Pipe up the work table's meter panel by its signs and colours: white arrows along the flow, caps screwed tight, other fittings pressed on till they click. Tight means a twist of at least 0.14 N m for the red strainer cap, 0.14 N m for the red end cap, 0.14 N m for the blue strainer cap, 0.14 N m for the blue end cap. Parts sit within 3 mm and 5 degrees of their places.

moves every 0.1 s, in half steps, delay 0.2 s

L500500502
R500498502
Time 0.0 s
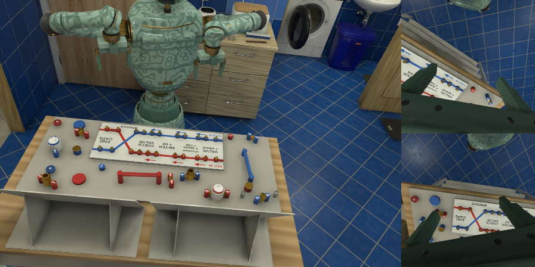C543 R428696549500600500594500533110e363663571 L529704560499600500594501534110e582653611

R500498502 B502500498
B505501495
B508501493
B510501491
B512501490
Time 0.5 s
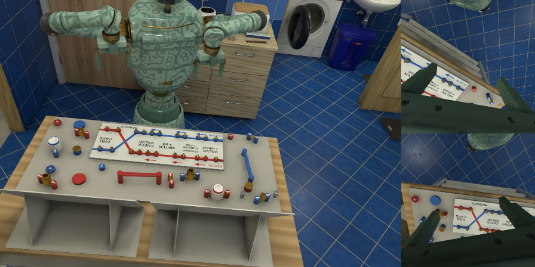C543 R428696548500600500595500532110e363663571 L529704558499600500595501533110e582653608

B515501488
L500498500 B517502486
B518502483
B520502482
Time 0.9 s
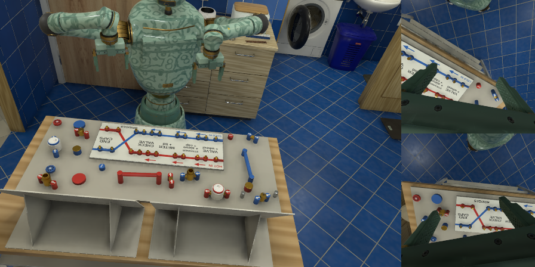C543 R426696544500600500596500529110e362663569 L527704550499600500596501529110e582653598

B522502481
B523502480
B524502479
B525502478
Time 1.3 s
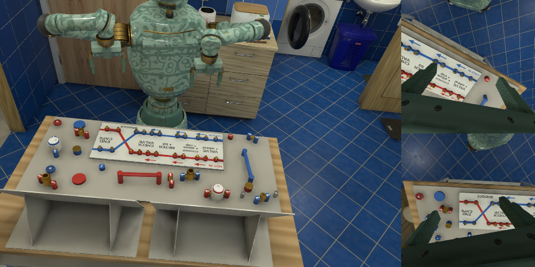C543 R423696538500600500597500523110e361663567 L525704538499600500597501524110e582653583

B526502477
B527502477
B527503476
B527503476
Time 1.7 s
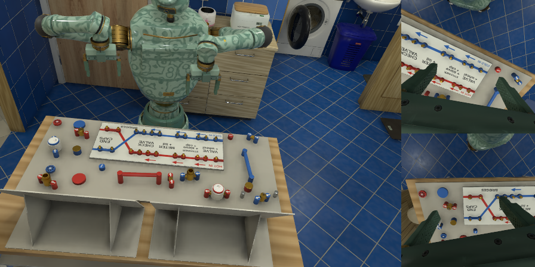C543 R419696531500600500599500516110e359663564 L521704524499600500599501517110e581653565

B527502477
B526502477
B525502478
B525502478
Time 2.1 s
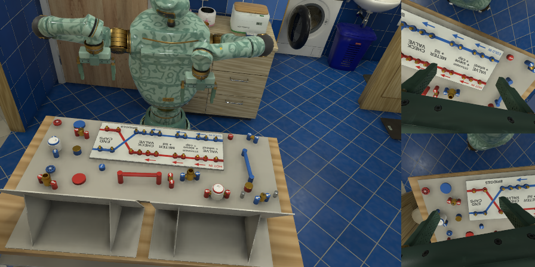C543 R415696524500600500600500509110e358663562 L516704510499600500600501510110e579653547

B524502479
B522502481
B520502482
B519502483
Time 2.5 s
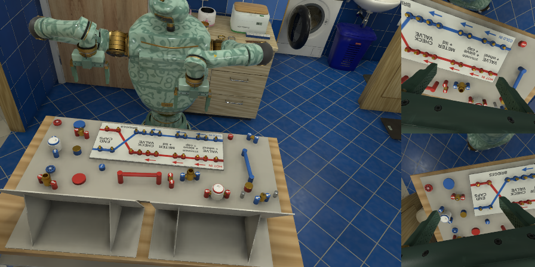C543 R411696518500600500600500503110e356663559 L510704498499600500600501504110e576653530

B518502485
B515502487
B513501489
B511501490
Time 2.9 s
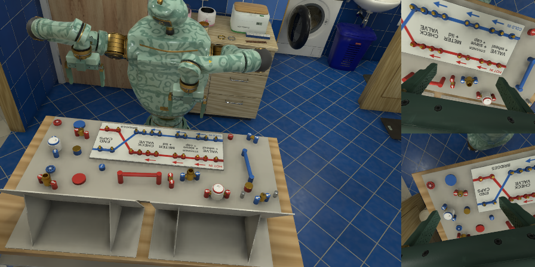C543 R407696514500600500600500498110e354663558 L506704489499600500600501499110e573653519

B509501492
B506501495
B503500497
hold
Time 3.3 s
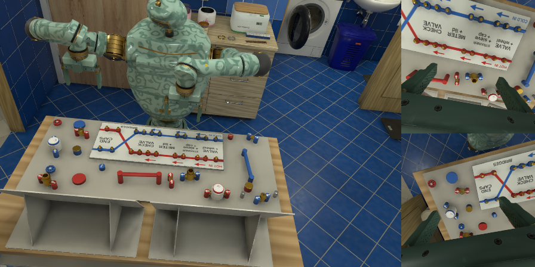C543 R405696512500600500600500496110e354663557 L503704485499600500600501496110e571653512

hold
hold
hold
E504504
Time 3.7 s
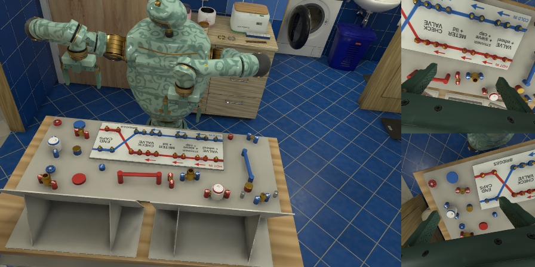C543 R405696512500600500600500496110e353663557 L503704485499600500600501496110e571653512

E523520
E551545
E574565
E578568
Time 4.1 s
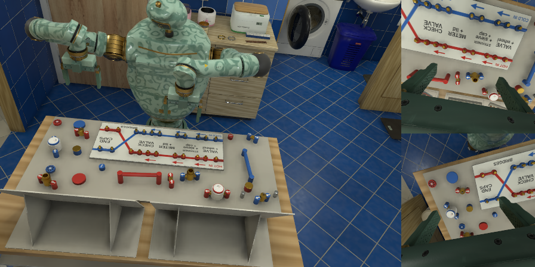C543 R405696512500600500600500496110e353663557 L503704485499600500600501496110e571653512

E559551
hold
hold
hold
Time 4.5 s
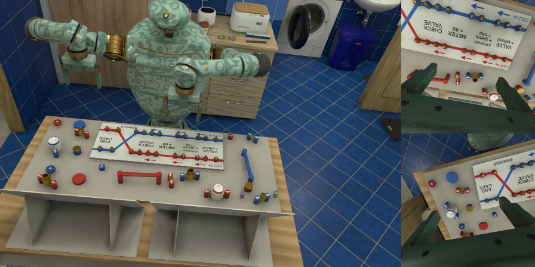C543 R405696512500600500600500496110e353663557 L503704485499600500600501496110e571653512

hold
hold
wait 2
R500506492500504500500
R495530462500516498500
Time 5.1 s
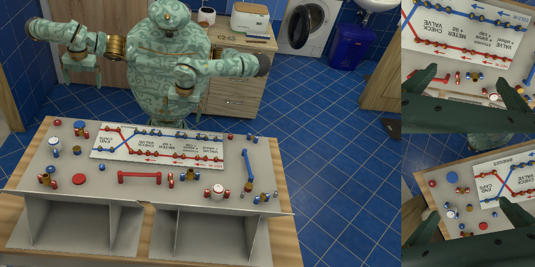C543 R405696512500600500600500496110e353663557 L503704485499600500600501496110e571653512

R485566424500530498500
R474598403500540500500e507522464
R471604413500540502500e507524466
R478578445498530502500e505520476
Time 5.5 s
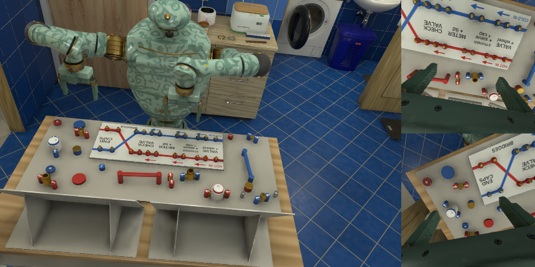C543 R402709498501600501597499476110e355667551 L503704485499600500600501496110e571653512

R489536478
R498508496498504500500
hold
hold
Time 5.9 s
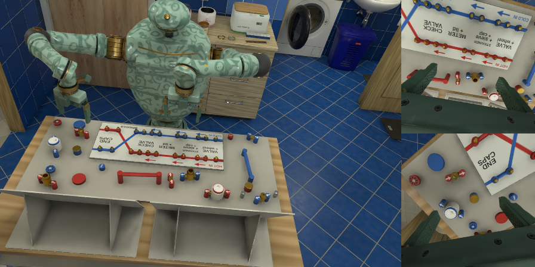C543 R399719491500600501593500463110e355669548 L503704485499600500600501496110e571653512

R495504486498512500500 L518502497
R491510470498526500500 L540506495500498500500
R486518448500546500500 L572510489
R479526429500564500500 L598514486500496500500
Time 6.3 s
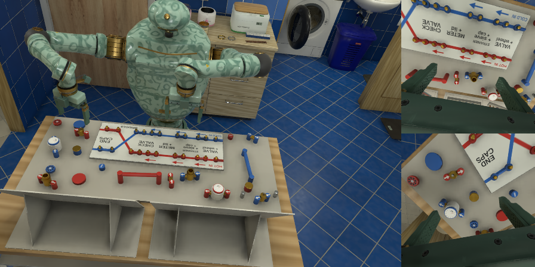C543 R398721488500600500589500454110e356670546 L507704484499600500600501497110e574654513

R475530417500574500500 L611516484500496500500
R473532413500576500500 L615516482500496498500
R473532411500578500500 L617518482500496498500
R473532411498580500500 L619518482500496498500
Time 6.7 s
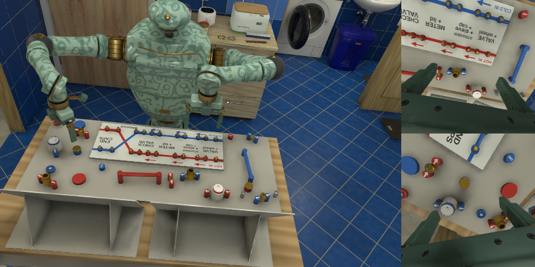C543 R393727471500600501555501416110e362672536 L530708480499600500600501499110e591660520

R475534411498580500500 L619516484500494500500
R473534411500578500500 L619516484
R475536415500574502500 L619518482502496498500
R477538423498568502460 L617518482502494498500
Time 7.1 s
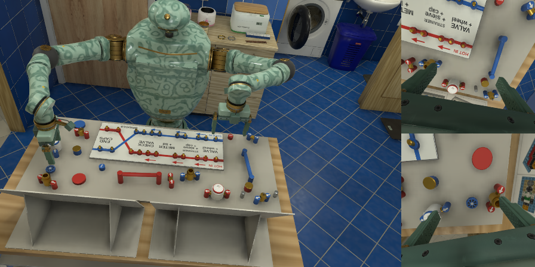C543 R386734452501600501498501400110e373677522 L556712476499600500600501503110e604668530

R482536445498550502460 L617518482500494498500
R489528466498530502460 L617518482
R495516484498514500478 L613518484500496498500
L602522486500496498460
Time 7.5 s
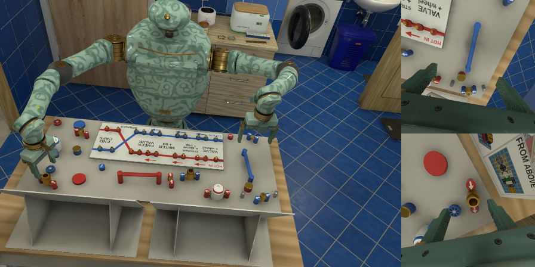C543 R382741440500600501461501408059e388684511 L581716472499600500600501506110e610674537

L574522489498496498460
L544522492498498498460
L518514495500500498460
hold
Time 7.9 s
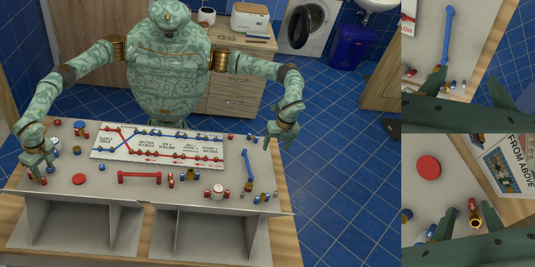C543 R382742439500600500460500409048e389685511 L598721469499600500600501508065e612678539

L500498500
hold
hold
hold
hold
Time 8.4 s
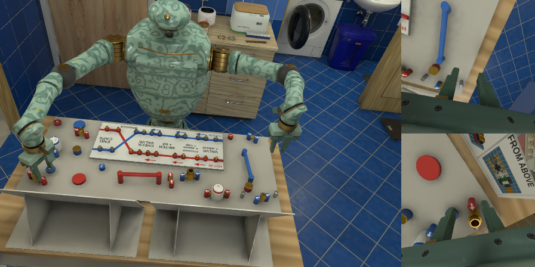C543 R382742439500600500460500409048e389685511 L599722469500600500600500508034e612678539

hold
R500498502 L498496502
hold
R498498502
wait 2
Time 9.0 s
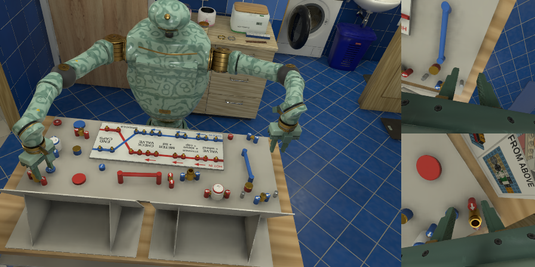C543 R382742439500600500460500409048e389685511 L598721469500600500600500508034e612678539

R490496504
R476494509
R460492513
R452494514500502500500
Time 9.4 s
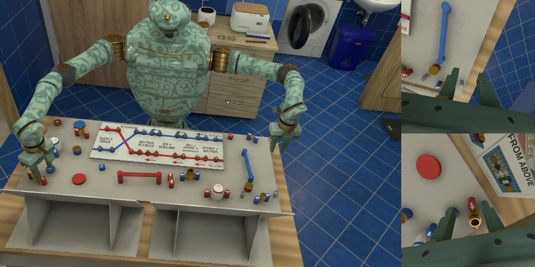C543 R381742439500600500460500408048e387684512 L598721469500600500600500508034e612678539

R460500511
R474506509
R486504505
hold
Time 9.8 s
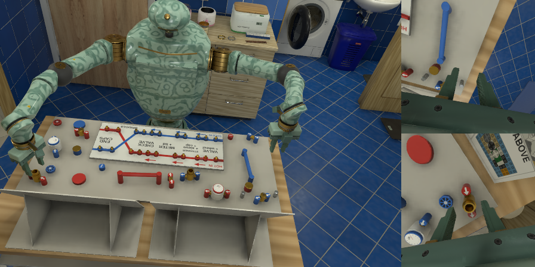C543 R372742442500600500459500409048e384685513 L598721469500600500600500508034e612678539

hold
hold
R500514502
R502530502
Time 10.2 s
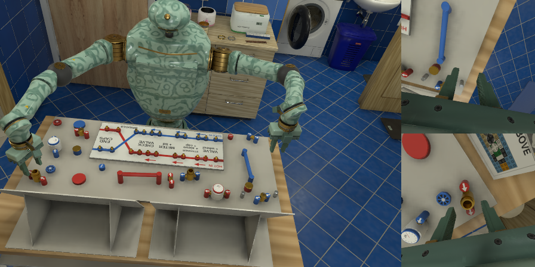C543 R371742442500600500459500409048e384685513 L598721469500600500600500508034e612678539

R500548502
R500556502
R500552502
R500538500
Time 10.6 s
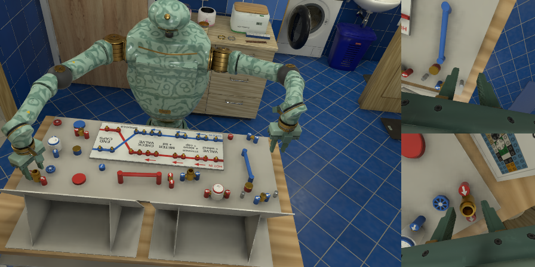C543 R371752443500600501459501409048e384690513 L598721469500600500600500508034e612678539

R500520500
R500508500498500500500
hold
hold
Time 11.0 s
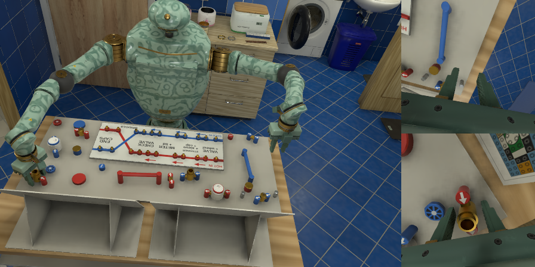C543 R371757442500600500459500409048e385693513 L598721469500600500600500508034e612678539

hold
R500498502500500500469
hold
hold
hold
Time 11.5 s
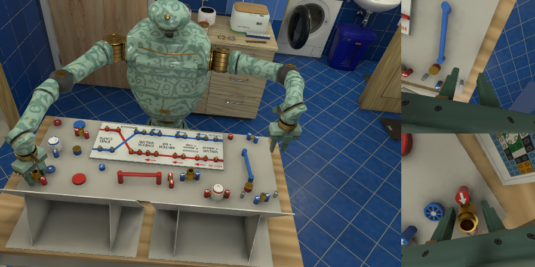C543 R371757442500600500459500409031e384693513 L598721469500600500600500508034e612678539

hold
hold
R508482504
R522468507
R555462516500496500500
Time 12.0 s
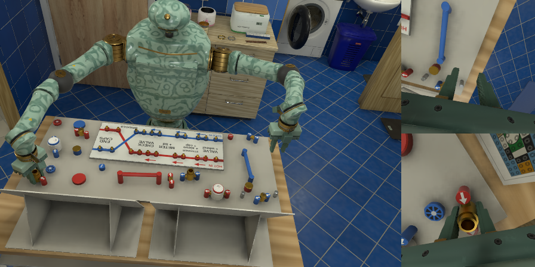C543 R372756443500600500459500409030e383692514 L598721469500600500600500508034e612678539

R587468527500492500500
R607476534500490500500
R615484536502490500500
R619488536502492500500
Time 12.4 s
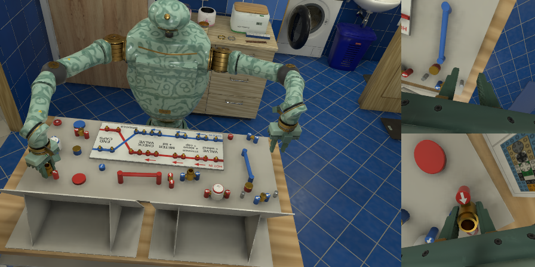C543 R388750447499600499463499407030e377686518 L598721469500600500600500508034e612678539

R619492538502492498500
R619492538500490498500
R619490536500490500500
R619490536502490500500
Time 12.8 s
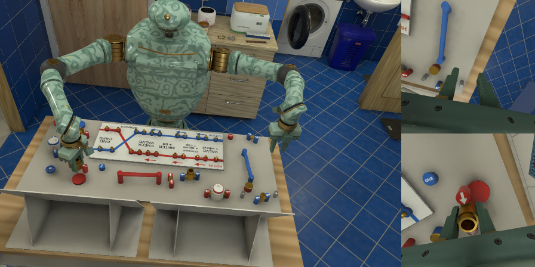C543 R414748454499600499470499405030e378684517 L598721469500600500600500508034e612678539

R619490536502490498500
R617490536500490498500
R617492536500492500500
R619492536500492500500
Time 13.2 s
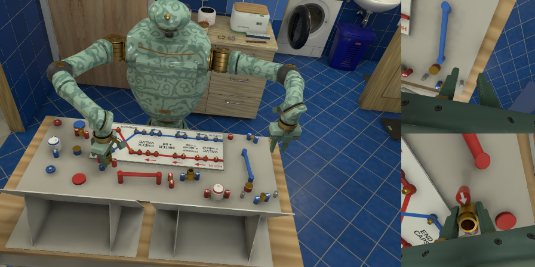C543 R440747462500600500477500403030e388683511 L598721469500600500600500508034e612678539

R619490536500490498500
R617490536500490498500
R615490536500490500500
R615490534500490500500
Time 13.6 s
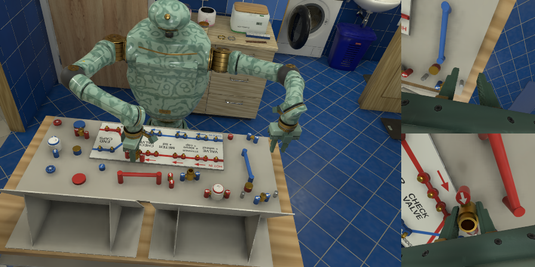C543 R466745469500600500483500401030e404682505 L598721469500600500600500508034e612678539

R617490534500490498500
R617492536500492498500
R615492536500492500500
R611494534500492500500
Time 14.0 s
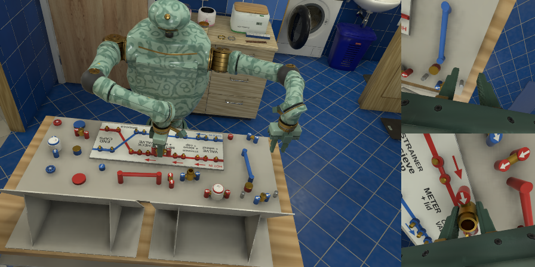C543 R491743476499600500490500400030e425682503 L598721469500600500600500508034e612678539

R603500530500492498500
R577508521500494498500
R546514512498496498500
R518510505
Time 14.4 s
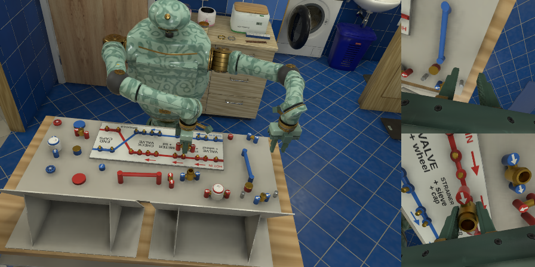C543 R513744482499600501496500400030e445683506 L599721469500600500600500508034e612678539

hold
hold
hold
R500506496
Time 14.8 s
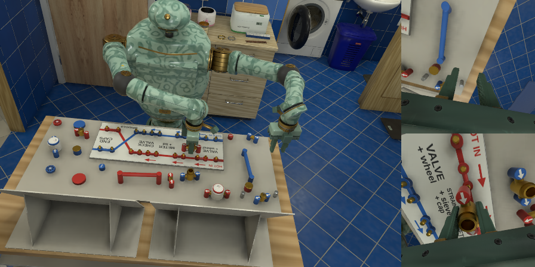C543 R515745483500600499497499400030e447684507 L598721469500600500600500508034e612678539

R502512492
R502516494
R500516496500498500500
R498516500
